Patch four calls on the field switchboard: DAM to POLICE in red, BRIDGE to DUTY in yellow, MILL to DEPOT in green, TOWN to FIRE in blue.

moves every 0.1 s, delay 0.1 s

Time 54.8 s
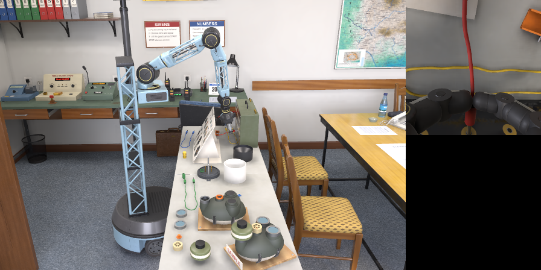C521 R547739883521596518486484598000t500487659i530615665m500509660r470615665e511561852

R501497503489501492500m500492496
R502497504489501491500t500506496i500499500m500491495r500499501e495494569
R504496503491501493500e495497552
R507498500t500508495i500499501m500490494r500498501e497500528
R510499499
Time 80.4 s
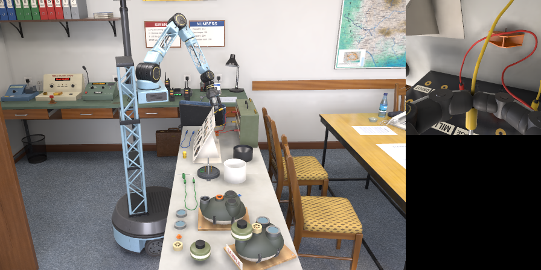C521 R529709906530588463505538592000t500488658i530594676m500508661r470603673e452550952

R535542477
R524537481
R516530485
R508518492
hold
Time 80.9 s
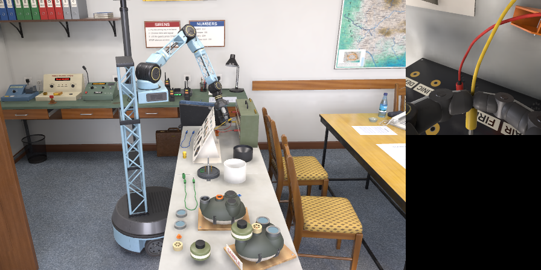C521 R542724898532586461500542591000t500488658i530594676m500508661r470603673e466566954

R500501499
hold
hold
R505495500
R510491501
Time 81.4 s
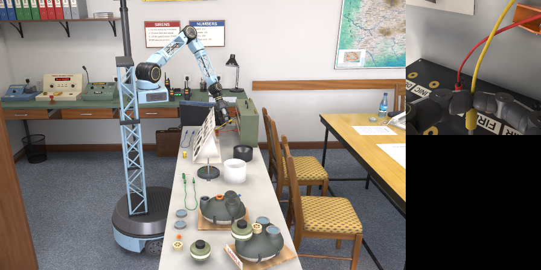C521 R542725898533586461500541591000t500488658i530594676m500508661r470603673e467567954

R511494501
R509499500
R507502499
R506501499
R504501499
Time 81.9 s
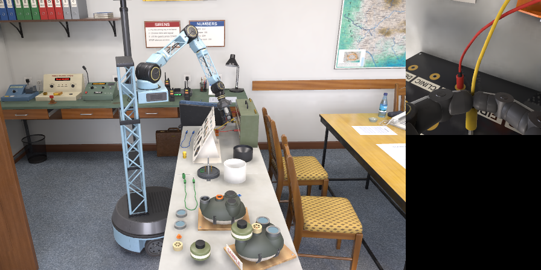C521 R547724898532586461500541591000t500488658i530594676m500508661r470603673e469566952

R503500500
hold
hold
R502496502503497500500t500518487m500471478
R501492504505495500500t500519487i500501500m500471477
R501489505506495499500m500470476
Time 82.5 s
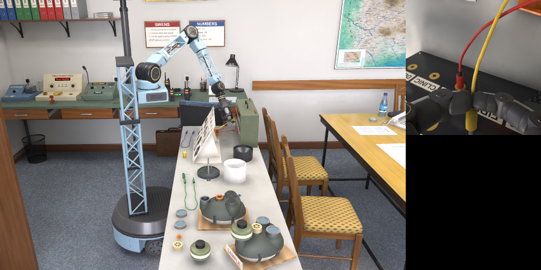C521 R547723898533587462499540591000t500488658i530594676m500508661r470603673e470566951

R502489505507495499500
R503489506507494499500t500520485m500469475
R504488505507494499500
R505488506507494498500
R506489505506494498500
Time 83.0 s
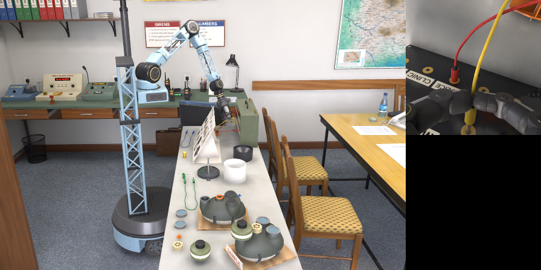C521 R546719899536590475490531595000t500488659i530595676m500509661r470603673e472556942

R508493504504496499500
R510496502
R511498502
R511498502
R514498502
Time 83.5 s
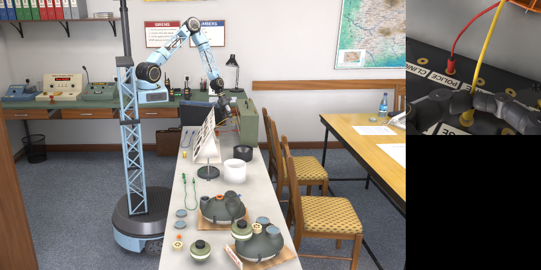C521 R548717901537591481485526596000t500487659i530595676m500508661r470603673e475551935

R517498501
R517498501
R514498502
hold
hold
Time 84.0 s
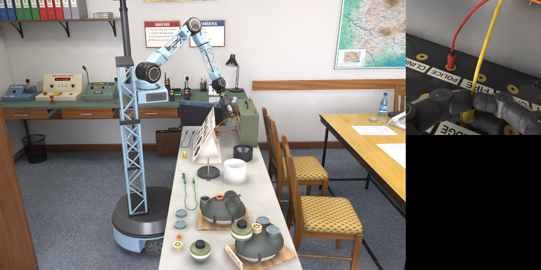C521 R551717901537591481485526595000t500488659i530595676m500508660r470603673e477552934

R513497501
hold
Rt500521485m500469476r500506496
R509498501t500514489i500507496m500477483r500510494
R505499500500500500500t500502496i500517491m500495494r500517488
R502499500t500492500i500521487m500508499r500512491
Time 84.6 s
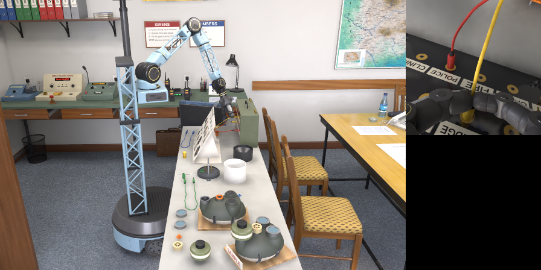C521 R551717901538591481485526595000t500488659i530598675m500508660r470608670e477552934

R499499499t500491500i500520486m500511500r500513489
R492497497t500491500i500518485m500511502r500508493
R484495496501500500500t500496499i500517485m500506501r500510491
R479490492502502499500i500513488m500501500
R479483487504504499500i500508492m500499500r500505496
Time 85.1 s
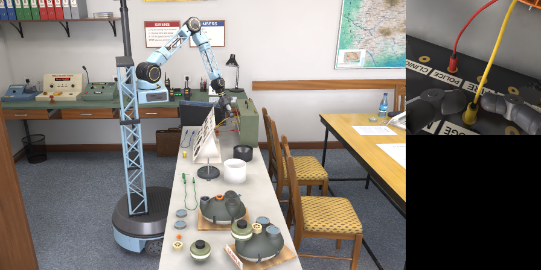C521 R549716900537591481485526596018t500479658i530625656m500519660r470621660e476550934

R482470478507509498500i500503497r500504496
R487459468511514496500i500497504r500502498
R492454458515519493500i500494506
R495455451518522490500i500493507e491457438
R495463448519523489500e491468450
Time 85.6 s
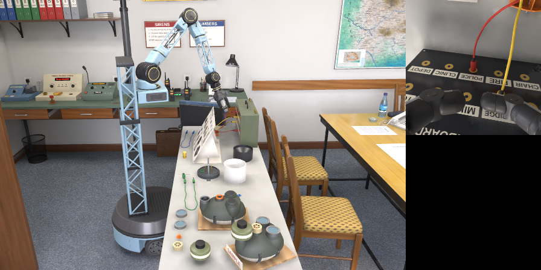C521 R541697884542590489510507599017t500479657i530627655m500519660r470625657e470528910

R493471449518524490500i500501499e494477456
R493477450516525491500
R492480448515526493500
R490482447514527495500
R489483446513529497500
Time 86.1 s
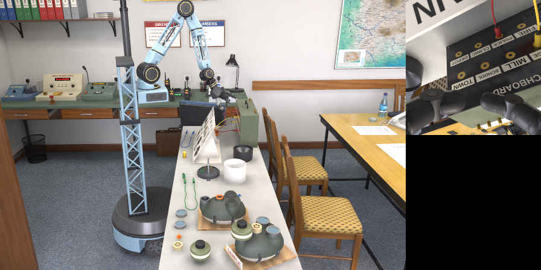C521 R538685860552585495546477586017t500479657i530623658m500519660r470625657e468519891

R489485446513531498500
R487488447513532498500
R486489447512532498500
R484491447512532497500
R484493448512533496500
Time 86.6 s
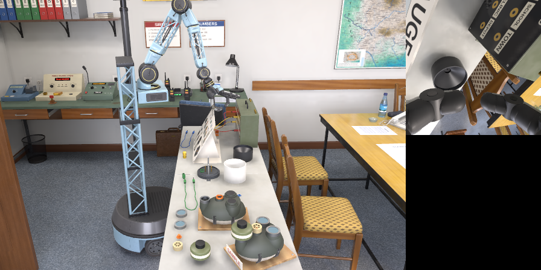C521 R531677830551585486582456536017t500479657i530623658m500519660r470625657e461511865

R482496448513534496500
R481498450513534495500
R479500451512533494500
R477503452512533493500
R476506453512534493500
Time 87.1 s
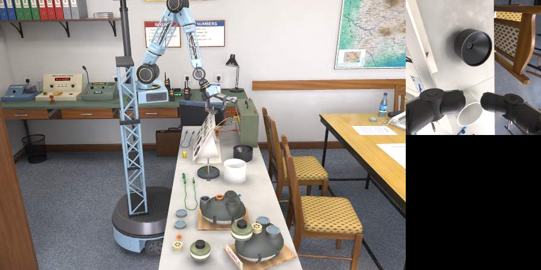C521 R521675803547585476581448473017t500479657i530623658m500519660r470625657e457510847

R474511453512536492500
R472515453512536490500
R471520453512537489500e508514461
R471524453512538487500e510519456
R472528453512539486500e511523452
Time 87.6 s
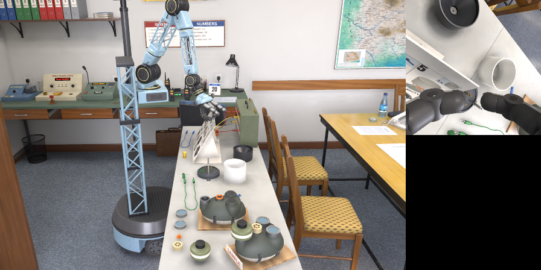C521 R509682780543584468542449425017t500479657i530623658m500519660r470625657e458514832

R472531453512539486500e508526447
R473532452512538486500e503528445
R474532453512537487500e496529445
R475532455512536488500e489528446
R476531456513535489500e481526448
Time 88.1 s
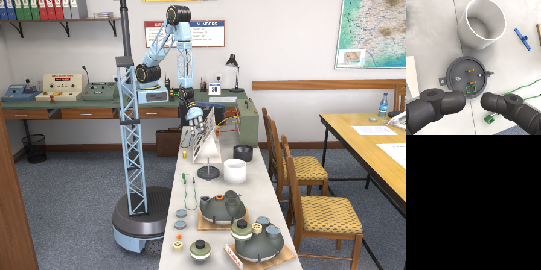C521 R495697755538583458471468410017t500479657i530623658m500519660r470625657e461527805

R476530456515534490500e475525450
R476530454518535492500e469523453
R476531453521537494500
R477530454523536497500
R478527456524534501500
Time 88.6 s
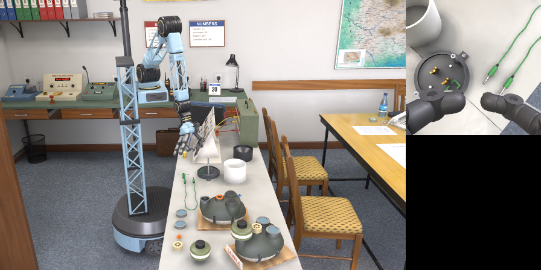C521 R482714731525590464418500442017t500479657i530623658m500519660r470625657e448540779

R480525460524532504500
R483523464523529507500
R485521466521527509500
R487518471518523509500
R490514478514518509500e521537488
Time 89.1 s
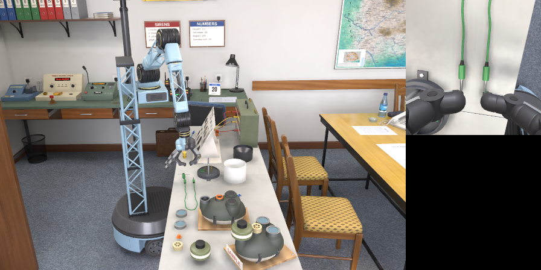C521 R472727711505600495400505498017t500479657i530623658m500519660r470625657e450557766

R493508488508509506500e511522493
hold
R500499501500500500500
R500499501
R500503500
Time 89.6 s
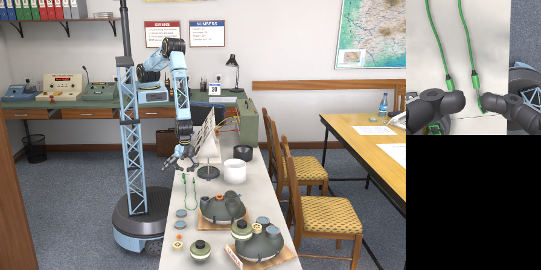C521 R469731706497600508401496515017t500479657i530623658m500519660r470625657e455567763

R501512500
R502522500500499500500
R501530501
R499533501500499500500
R498533502
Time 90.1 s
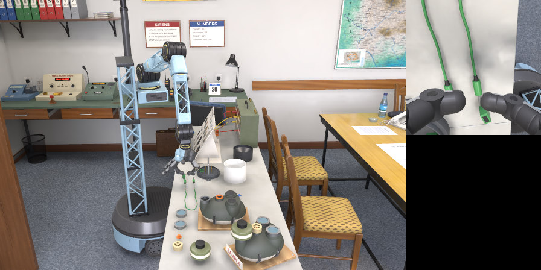C521 R470741706497600508401496514017t500479657i530623658m500519660r470625657e457576759

R498532502499499500500
R499528502
R499522501
R499512501
Rt500500501
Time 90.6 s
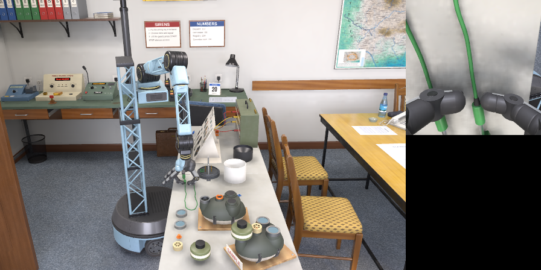C521 R469754706497600508401496513016t500479656i530623658m500518659r470625657e458586756

Rt500500502
hold
Rt500501502i500501499m500499501
R499502500t500504502m500496501
Rt500504501
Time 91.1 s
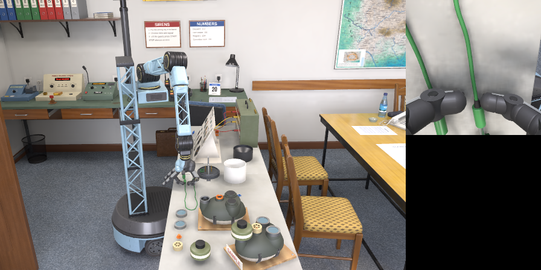C521 R469754706498600507401497513015t500480657i530623658m500518659r470625657e457585756

Rt500504501m500495500
R499502501t500503501m500495500
Rt500503501m500495500
Rt500503500m500495500
Rt500504500m500495500
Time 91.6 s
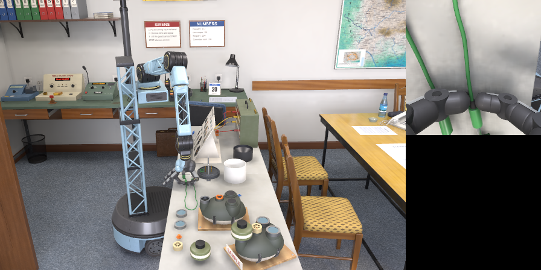C521 R469754706498600507401497513003t500484657i530622659m500511660r470625657e458585756

Rt500501500m500501500
Rt500506497i500500499m500490494r500496503
R499502501t500512493i500497503m500480487r500493506
R498499501t500516490i500493505m500473481r500493506
R499494501499499500500i500493506m500475482r500492506
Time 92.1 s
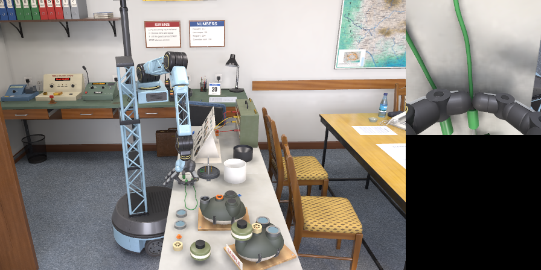C521 R469754706498600507401497513000t500486656i530619662m500508659r470620661e458585756

R500484500496499499500t500516491i500492506r500492506
R502473498492500497500t500512494i500492505m500481488r500492506e490468507
R502459497487500495500t500509496i500492505m500486492r500492505
R502447496484500494500t500506497i500492505m500489494r500492505
R504439497484500494500t500505498i500493504m500493496r500492505
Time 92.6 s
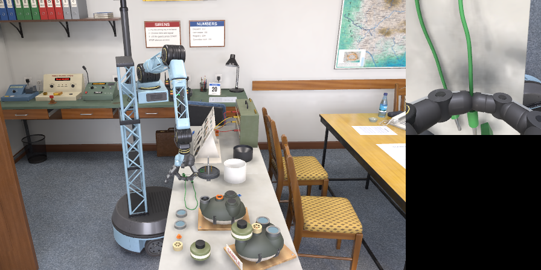C521 R470744705502600497401502512000t500487657i530607670m500506659r470610668e454573759

R505436497485500494500t500503499i500498501m500496498r500494503
R506433498487500494500t500503499i500503498r500501499
R506431500488500494500i500507495r500506496
R508429504490500495500i500508495r500509495
R508429506492500496500i500507495r500508495
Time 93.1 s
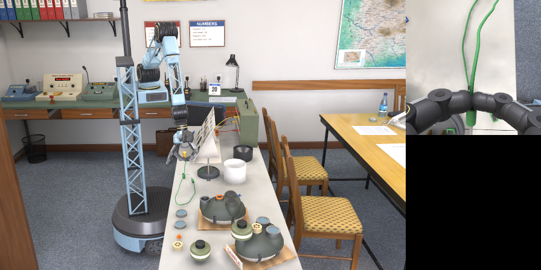C521 R472710703513595471402516510000t500487658i530606671m500507660r470605671e444543774

R509430510494500496500i500506496r500506496
R508431513495500496500i500505497r500505497
R508432518496500497500i500504497r500504497
R508432521498500498500
R510433524499499498500i500501499r500501499e486465559
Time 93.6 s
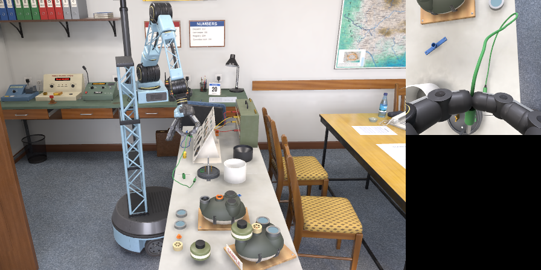C521 R476674709519590460403524508000t500487658i530615665m500507660r470615665e436519799

R509433525499499498500
R507435527500500498500i500501499
R510434529
R510435529502499499500
R508434528503498500500
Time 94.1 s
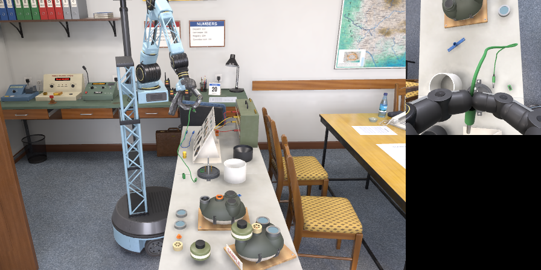C521 R481640723523588459404528507000t500487658i530616664m500507660r470617664e428503830

R506433525503498501500
R508432523503497502500
R508431519503495503500
R507430514503493504500
R507429509502490505500
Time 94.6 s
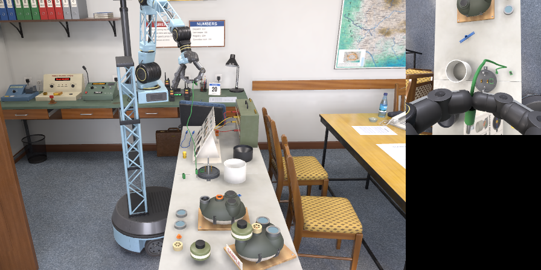C521 R485602737524590464404526502000t500487658i530617663m500508660r470617664e409497852

R509429507501487506500
R511434505500485507500
R511442504500484507500
R509463502500488505500
R505485500
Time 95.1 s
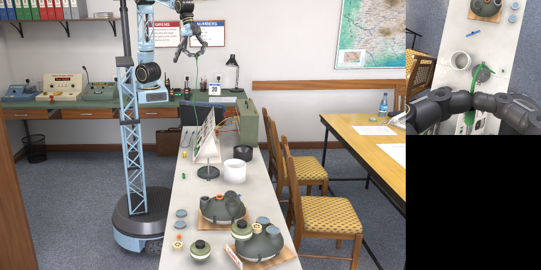C521 R489569741522593470403516479000t500487658i530617663m500508660r470617664e406496855

hold
R500500499
hold
hold
hold
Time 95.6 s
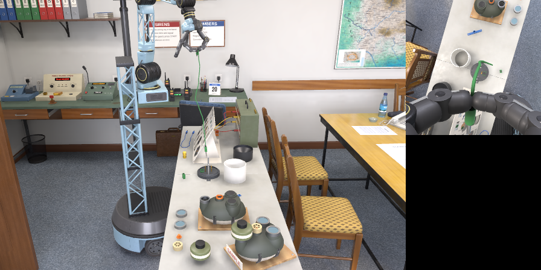C521 R489567741522593470404515477000t500487658i530617663m500508660r470617664e407496854

hold
hold
hold
hold
hold
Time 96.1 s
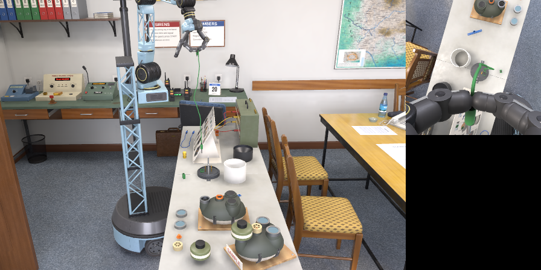C521 R489567741522593470404515477000t500487658i530617663m500508660r470617664e407496854

hold
hold
hold
hold
hold
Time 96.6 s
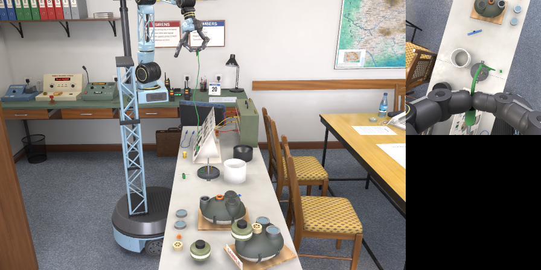C521 R489567741522593470404515477000t500487658i530617663m500508660r470617664e407496854

hold
hold
hold
hold
hold
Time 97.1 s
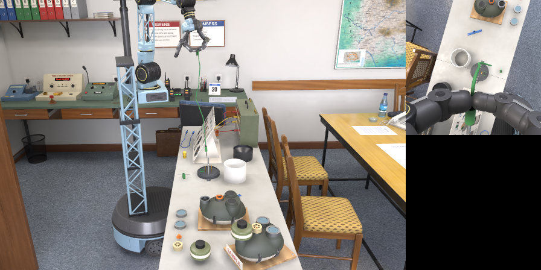C521 R489567741522593470404515477000t500487658i530617663m500508660r470617664e407496854

hold
hold
hold
hold
hold
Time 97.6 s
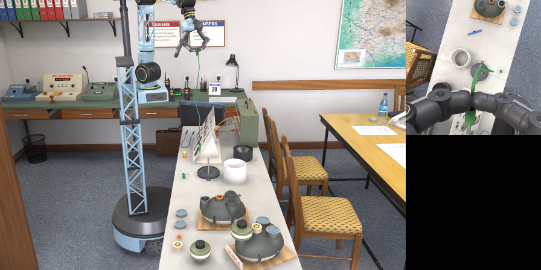C521 R489567741522593470404515477000t500487658i530617663m500508660r470617664e407496854

hold
hold
hold
hold
hold
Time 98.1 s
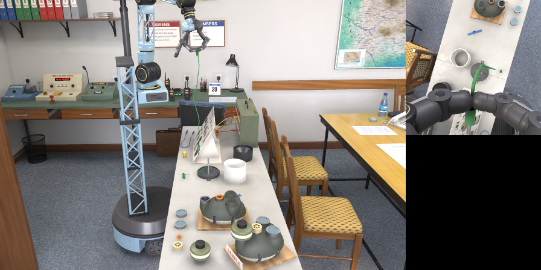C521 R489567741522593470404515477000t500487658i530617663m500508660r470617664e407496854

hold
hold
hold
hold
hold
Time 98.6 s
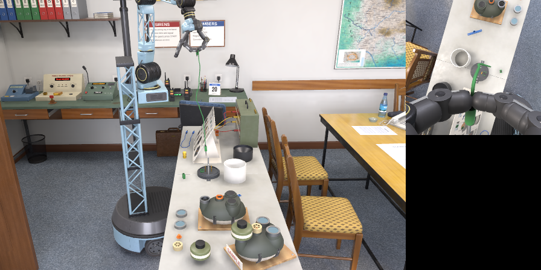C521 R489567741522593470404515477000t500487658i530617663m500508660r470617664e407496854

hold
hold
R502488504498495501500
R504477507497490502500
R508469509497486504500
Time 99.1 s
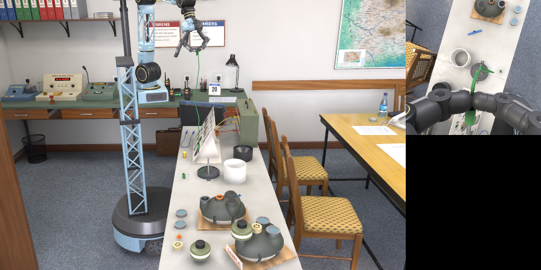C521 R490564742522593470405514473000t500487658i530617663m500508660r470617664e405496855

R512468509497483505500
R517470511496480505500
R518472515496479505500
R518472520496478504500
R520472523495476504500
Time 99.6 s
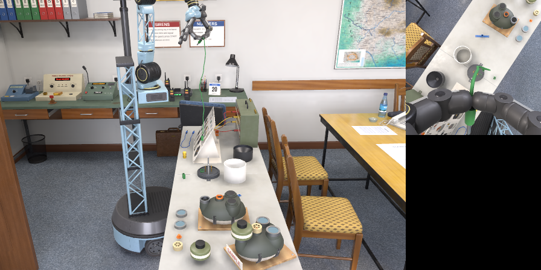C521 R497549748524593471418503443000t500487658i530617663m500508660r470617664e406496856

R524466527494472506500
R526459532493468507500
R529456537492464507500
R531458541492461507500
R532462545491460507500
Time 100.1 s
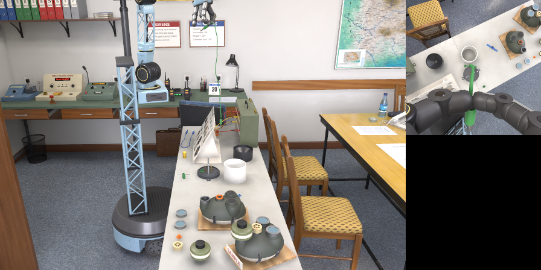C521 R508532762528592473455488411000t500487658i530617663m500508660r470617664e407496856

R532466549491460507500
R531471555490460506500
R529475558491460505500
R527479561491461504500
R526483563491462504500
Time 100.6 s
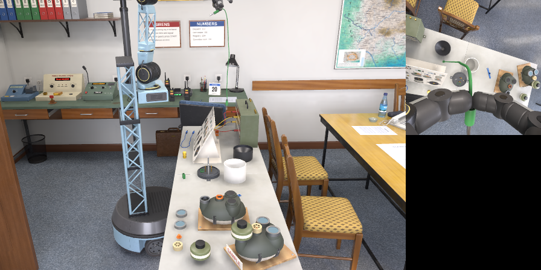C521 R525514792535592480532468411000t500487658i530617663m500508660r470617664e409496858

R524487566491462503500
R521490567491462503500
R518492568491463502500
R515494569491464502500
R512498570492464502500
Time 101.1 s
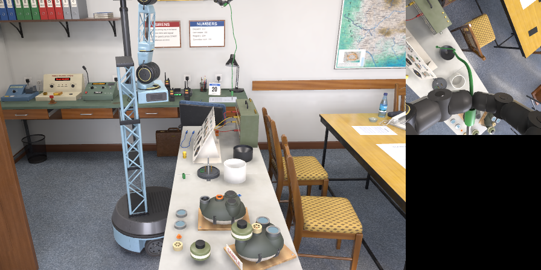C521 R535508823540591488578460452000t500487658i530617663m500508660r470617664e409496860

R509501571492464502500
R506504570492465502500
R503507570492466502500
R499511570492466501500
R496514569492466501500
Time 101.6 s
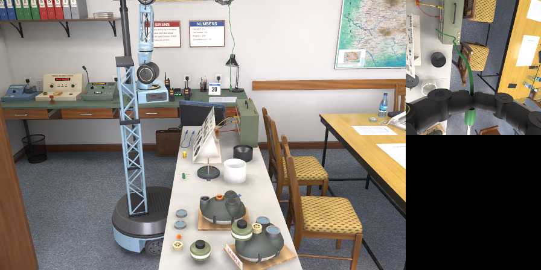C521 R539510863540592499590461520000t500486659i530617663m500508661r470617664e407496863

R492517566492467502500
R490521564493468502500
R486525561493468502500
R481528558493469502500
R476532554494470502500e488500505
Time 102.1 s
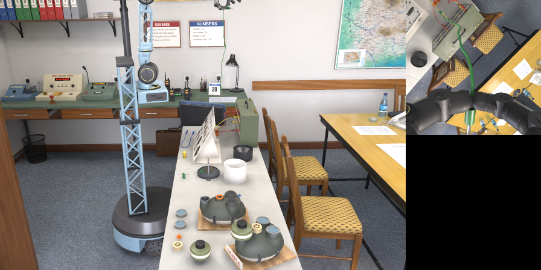C521 R534520897536593507563470572000t500486659i530617663m500508661r470617664e404496865

R475536550494472502500e486500505
R472540544494473502500
R471544541495474503500
R471548535496476503500
R472552531496478503500
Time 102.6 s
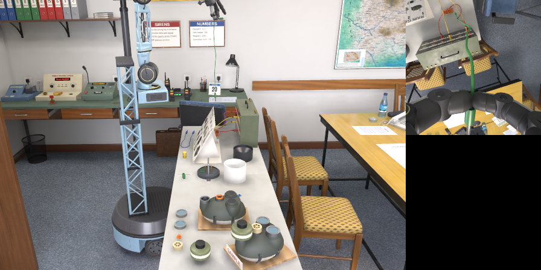C521 R519541921527595512521482596000t500486659i530617663m500508661r470617664e397496866

R473554526496481502500
R474552522497483502500
R476545517498485502500
R477536514498487502500
R479531510498490501500
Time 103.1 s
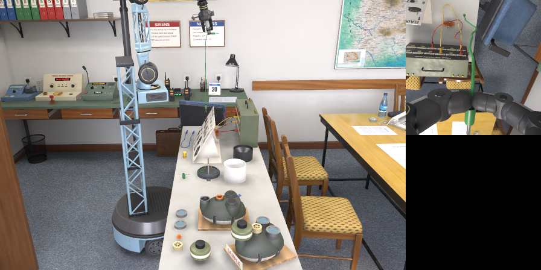C521 R506567933520597513490489599000t500486659i530617663m500508660r470617664e393496865

R481530508498491501500
R484531505499493501500e499500495
R487532503499494501500e500500496
R490531501499496501500
R493527501500497500500
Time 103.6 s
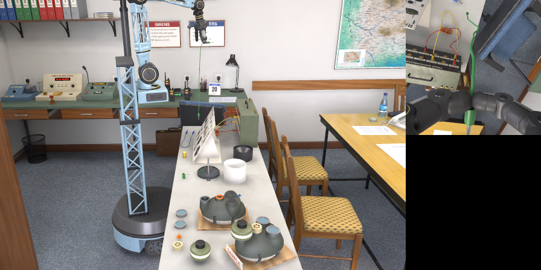C521 R498583936517598512476492597000t500486659i530617663m500508660r470617664e392496864

R497516501500498500500
R499505499
hold
hold
R500500500i500499501r500499501
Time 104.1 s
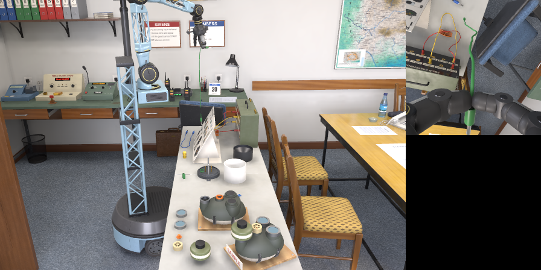C521 R496589936517598512474492596000t500486659i530617663m500508660r470617664e392496864

Ri500498502r500498501
Ri500497502r500497502
hold
Ri500498501
hold
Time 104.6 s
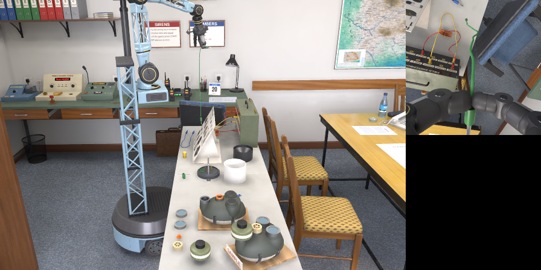C521 R496589937517598512474492596000t500486659i530613665m500508660r470614665e392496864

hold
hold
hold
hold
hold
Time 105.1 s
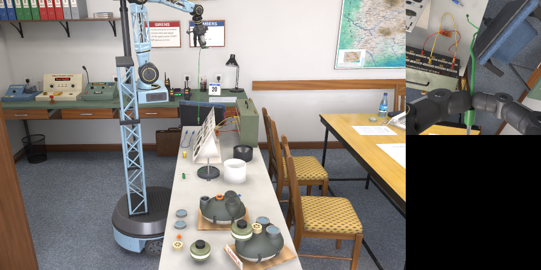C521 R496589937517598512474492596000t500486659i530613666m500508660r470614666e392496864

hold
hold
hold
hold
hold
